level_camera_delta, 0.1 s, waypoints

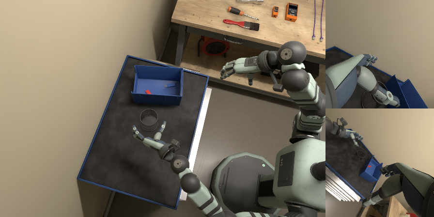R 269 714 390, 0 100 0, -96 0 28, 81, tips 13 -10 103, 18 89 104, 3 90 105, -11 90 102. L -40 887 281, -10 15 98, 99 -12 12, 81, tips 12 22 97, 18 -101 97, 4 -101 99, -10 -101 95. Camera 1087, 2 93 37, 100 -2 0

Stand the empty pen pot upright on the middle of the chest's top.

R500500500500500500500 L500493496500500500500t500500499i500500500m500500500r500500500
